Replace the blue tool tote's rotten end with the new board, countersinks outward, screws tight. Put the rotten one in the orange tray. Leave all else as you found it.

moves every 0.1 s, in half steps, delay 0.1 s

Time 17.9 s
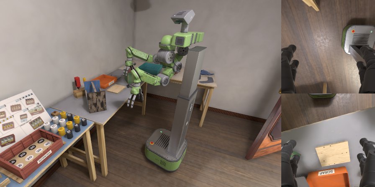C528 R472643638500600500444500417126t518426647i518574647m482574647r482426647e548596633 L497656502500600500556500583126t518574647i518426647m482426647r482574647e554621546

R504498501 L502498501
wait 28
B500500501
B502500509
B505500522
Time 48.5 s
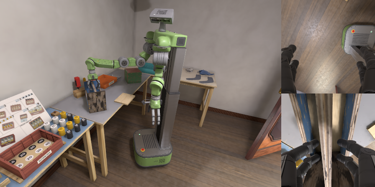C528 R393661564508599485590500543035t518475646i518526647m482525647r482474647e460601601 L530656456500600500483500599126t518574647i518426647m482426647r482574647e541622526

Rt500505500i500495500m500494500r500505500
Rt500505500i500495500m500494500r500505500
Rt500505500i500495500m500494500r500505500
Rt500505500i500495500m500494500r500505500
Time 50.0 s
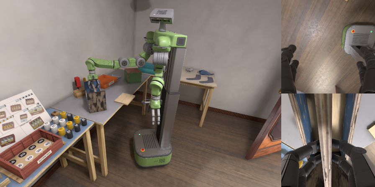C528 R393661564508599485590500543011t518484645i518511646m482510646r482484646e461602601 L530656456500600500483500599126t518574647i518426647m482426647r482574647e541622526

hold
hold
R501494503
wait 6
R501492503
R501476503
R502454505
R503426516
R508408530
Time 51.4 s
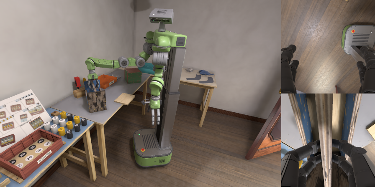C528 R393659565508599485590499543011t518484645i518511646m482510646r482484646e461601601 L529656456500600500483500599126t518574647i518426647m482426647r482574647e541622527

R516402552
R520414569
R521430579
R520440581
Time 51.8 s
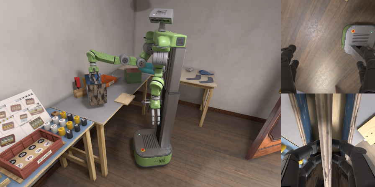C528 R395643574507599484590500543011t518484645i518511646m482510646r482484646e464595606 L530656456500600500483500599126t518574647i518426647m482426647r482574647e541621527

R520440581e515478537
R520442577e513478534
R516450563e509478529
R514460545e506480519
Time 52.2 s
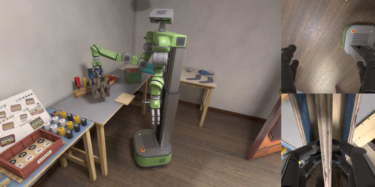C528 R398634590507599484591500543011t518484645i518511646m482510646r482484646e468592614 L530656456500600500483500599126t518574647i518426647m482426647r482574647e541621527

R510472525e500488511
Re499490504
Re497492501
Re498492499
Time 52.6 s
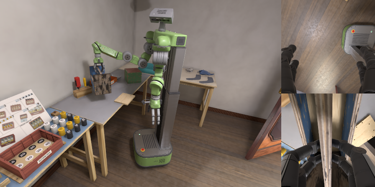C528 R400630597508599485590500543011t519484645i518511646m482510646r482484646e469590617 L530656456500600500483500599126t518574647i518426647m482426647r482574647e541621527

Re498494499
Re498494499
Re498494499
Re498494499
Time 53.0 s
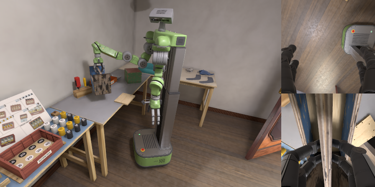C528 R400630596508599485590499543011t519484645i518511646m482510646r482484646e469590617 L530656456500600500483500599126t518574647i518426647m482426647r482574647e541621527

Re498494499 B500501500
Re498494499 B501505497
Re498494499 B502511493
Re498494499 B504518489
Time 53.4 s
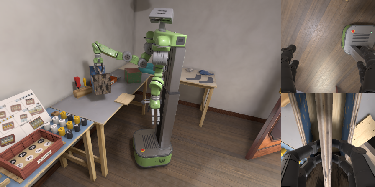C528 R400630597508598484591500542011t519484645i518511646m482510646r482484646e469590616 L529656455500600500484500599126t518574647i518426647m482426647r482574647e541621526

Re500494500 B505525485
Re500494500 B507533481
Re499494502 B508539477
Re499494502 B509545474
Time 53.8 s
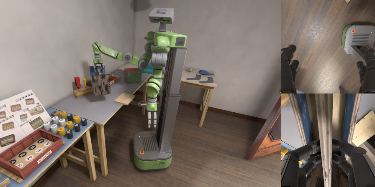C528 R400630592507598484593500538011t519484645i518511646m482510646r482484646e470590610 L523656445500600500489500599126t518574647i518426647m482426647r482574647e538622516

R503488497e499494502 B510549471
Re499494502 B512554468
B513558465
B513561463
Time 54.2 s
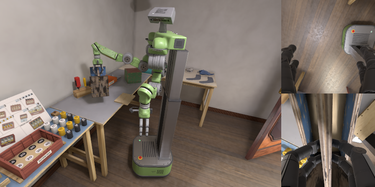C528 R401630583505598484596500530011t519484645i518511646m482510646r482484646e472590596 L510656426500600500497500600126t518574647i518426647m482426647r482574647e532621497

B513563462
B514565461
B515566461
B515566461
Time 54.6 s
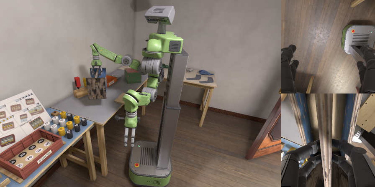C528 R401630574504599483598500520011t519484645i518511646m482510646r482484646e472590578 L494656407500600500507500600126t518574647i518426647m482426647r482574647e521621473

B514565461
B514563462
B514561463
B513558465
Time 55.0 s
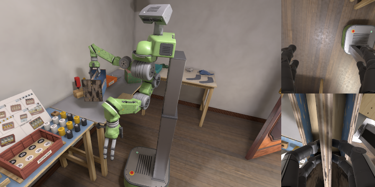C528 R398630562502599483600500508011t519484645i518511646m482510646r482484646e471590559 L470656384500600500520500598126t518574647i518426647m482426647r482574647e507621449

B511554468
B510549471
B509544474
B508539477
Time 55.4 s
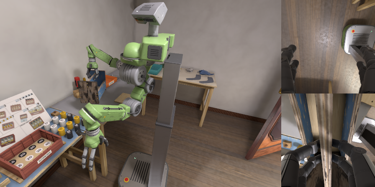C528 R396630553500599483600500498011t519484645i518511646m482510646r482484646e468590543 L451657370500600500529500596126t518574647i518426647m482426647r482574647e494621431

B506532481
B505525484
Rt500536477i500452460m500451456r500551459 B504519489
R507488505499500502500 B503512493
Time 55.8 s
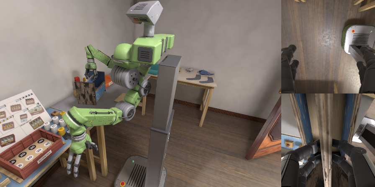C528 R394630549499599483600499493011t519484645i518511646m482510646r482484646e465590534 L439657363500600500534500594126t518574647i518426647m482426647r482574647e485621420

hold
hold
hold
hold
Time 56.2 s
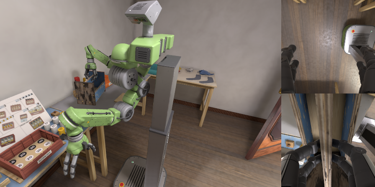C528 R394630549499598483600500492011t519484645i518511646m482510646r482484646e465590532 L437656362500600500534500594126t518574647i518426647m482426647r482574647e483621418

hold
hold
hold
hold
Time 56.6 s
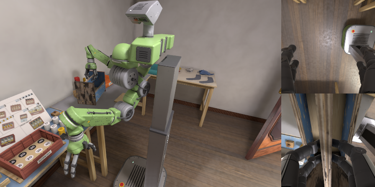C528 R394630549499598483600500492011t519484645i518511646m482510646r482484646e465590532 L437656362500600500534500594126t518574647i518426647m482426647r482574647e482621418

hold
hold
L504500499
R504498499e495502502 L503508499e498510499
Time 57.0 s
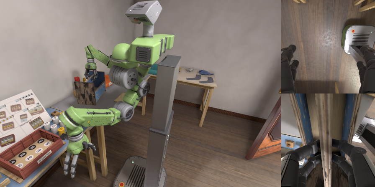C528 R394630549499598483600500492011t519484645i518511646m482510646r482484646e464590532 L437656362500600500534500594126t518574647i518426647m482426647r482574647e482621418

R503512497e495518502 L503524497e498524499
R503530497e496534501 L503540497e500540500
R503540499e497544501 L504552499e500552500
R504544499e497546501 L503554499e500556500
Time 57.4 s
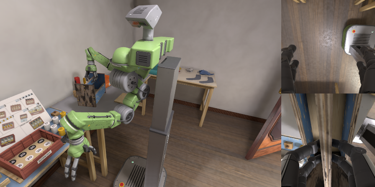C528 R394636549499598483600500492011t519484645i518511646m482510646r482484646e464595532 L437663362500600500534500594126t518574647i518426647m482426647r482574647e482626418

R504538499e497544501 L503550499e500552500
R504534499e497540503 L504546499e500548500
R504528499e495534502 L504540499e500542500
R504516499e495524502 L504528499e499530497
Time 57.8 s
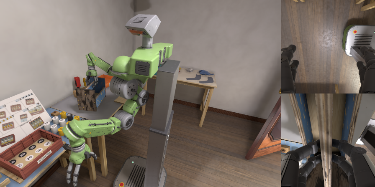C528 R394647549499598483600500492011t519484645i518511646m482510646r482484646e465606532 L437673362500600500534500594126t518574647i518426647m482426647r482574647e482637418

hold
hold
Re495494502 L503498497e499500497
hold
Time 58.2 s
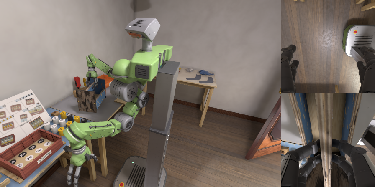C528 R394649549499598483600500492011t519484645i518511646m482510646r482484646e464609532 L437676362500600500534500594126t518574647i518426647m482426647r482574647e482641418

hold
hold
hold
hold
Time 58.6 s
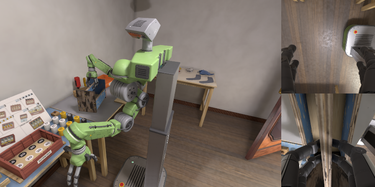C528 R394650549499598483600500492011t519484645i518511646m482510646r482484646e464610532 L437676362500600500534500594126t518574647i518426647m482426647r482574647e482641418

hold
hold
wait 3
R504488501500508500500
R504488506500516500500
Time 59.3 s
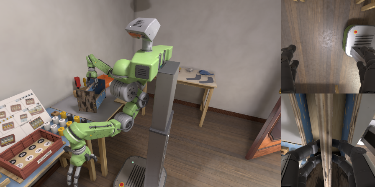C528 R394650549499598483600500492011t519484645i518511646m482510646r482484646e464610532 L437676362500600500534500594126t518574647i518426647m482426647r482574647e482641418

R507488511499526502500
R507488515501534503500
R507488517502538501500e506510506
R507488517500538500500e507502505
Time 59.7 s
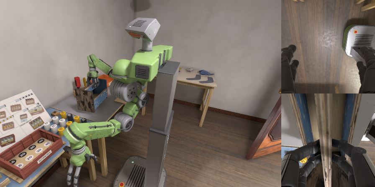C528 R395650551496598483597500475011t519484645i518511646m482510646r482484646e465612533 L437676362500600500534500594126t518574647i518426647m482426647r482574647e482641418

R505488517500538500500e507500505
R505488515500538500500e507502505
R505488515500536500500e508504503
R505486515500536500500e508500503
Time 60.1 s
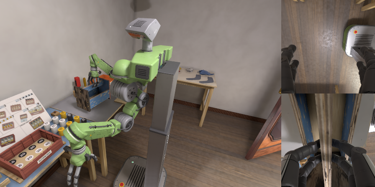C528 R395650554492599485588500452011t519484645i518511646m482510646r482484646e467614534 L437676362500600500534500594126t518574647i518426647m482426647r482574647e482641418

R505486515502538501500e508496501
R505486515502538501500e508496501
R507488515500536500500e506500502
R507488515499536502500e503504503
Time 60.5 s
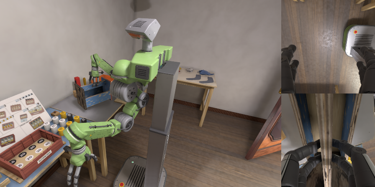C528 R395650558488599488569500428011t519484645i518511646m482510646r482484646e469615535 L437676362500600500534500594126t518574647i518426647m482426647r482574647e482641418

R505488515499538502500e503506503
R505486515502538501500e499506502
R505488515502536501500e499500502
R505488515502536501500
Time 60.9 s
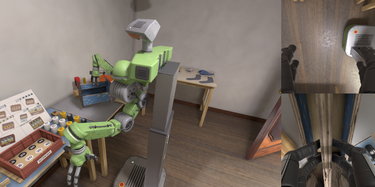C528 R395650562485598492547500412011t519484645i518511646m482510646r482484646e469617535 L438676362500600500534500594126t518574647i518426647m482426647r482574647e482641418

R505488515500538500500
R505486515500538500500
R505488515500538500500
R505488515502536501500
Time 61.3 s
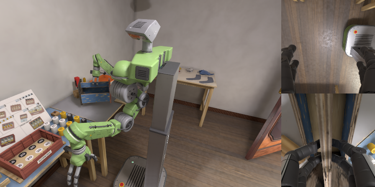C528 R396650565483599496522500402011t519484645i518511646m482510646r482484646e470619536 L437676362500600500534500594126t518574647i518426647m482426647r482574647e482641418

R506488513502536501500
R506486513502538501500
R506486513500538500500i500453461m500450455r500551458
R505488515500538500500
